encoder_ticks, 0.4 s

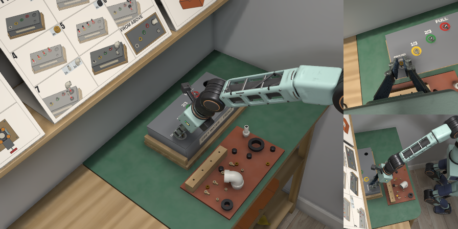R joints -40 30 -9 90 -8 30 21, 611 337 919, 50 16 -85, 32 -95 1, 17. Torso joints 229. Base. Camera -160 704 1871, 64 -28 -71, -49 -87 -10
1596,2388,1951,3070,1957,2393,2282,17,229,0,0,2048

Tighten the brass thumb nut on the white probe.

1962,2423,2311,3036,2108,2439,1660,17,229,0,0,2048
